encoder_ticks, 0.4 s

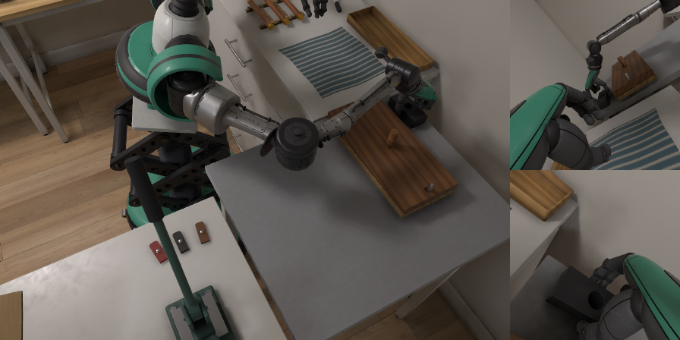R joints 98 44 -78 79 75 -61 17, 686 -197 902, 0 1 -100, 95 32 0, 52, tips 15 13 124, 24 80 125, 6 80 125, -10 40 66, -21 39 60. L joints 109 81 -84 127 126 -36 -31, 462 116 1022, 22 -45 -87, -37 78 -50, 34, tips 15 -22 124, 23 -71 125, 6 -72 125, -10 -40 66, -22 -39 59. Torso joints 164. Base. Camera 137 -954 1784, 8 56 -82, 99 -13 0
3164,2549,1158,2943,2901,1349,2244,52,15,13,124,24,80,125,6,80,125,-10,40,66,-21,39,60,3287,2971,1096,3492,3479,1635,1701,34,15,-22,124,23,-71,125,6,-72,125,-10,-40,66,-22,-39,59,164,0,0,2048

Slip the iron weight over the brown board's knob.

3164,2550,1158,2943,2901,1349,2244,31,15,22,123,24,74,125,6,74,125,-10,40,66,-21,39,59,3287,2971,1096,3493,3479,1635,1701,35,15,-22,124,24,-72,125,6,-71,125,-10,-40,66,-21,-39,59,164,0,0,2048
